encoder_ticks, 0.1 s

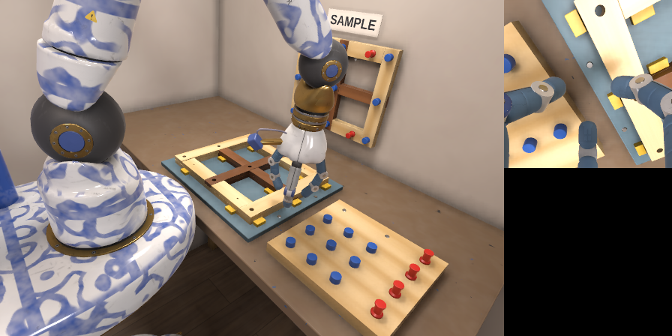R joints 27 15 2 127 6 40 -62, 377 -128 930, 0 9 -100, 84 54 4, 46, tips 0 -30 146, 27 15 147, -27 15 147. Torso joints 538. Base. Camera -26 -442 1276, 59 63 -51, 76 -65 6
2352,2219,2068,3494,2117,2507,1338,46,0,-30,146,27,15,147,-27,15,147,538,0,0,2048

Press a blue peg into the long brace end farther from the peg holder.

2351,2219,2068,3494,2116,2506,1339,45,0,-30,146,27,15,147,-27,15,147,538,0,-24,2049
